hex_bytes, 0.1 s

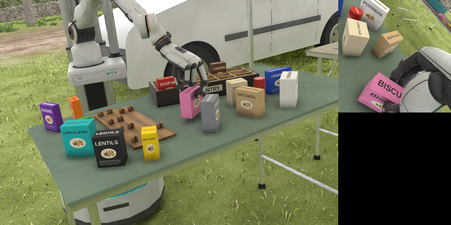R 37 387 1248, 0 100 0, 89 0 -46, 39, tips 21 36 176, 34 96 178, 9 96 178, -14 57 86, -30 57 77. Base. Camera 491, -4 34 94, 99 12 0

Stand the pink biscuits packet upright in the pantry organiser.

8B47BC77E7F8801879D3C800800800800800800800800800800800800800800800800800800
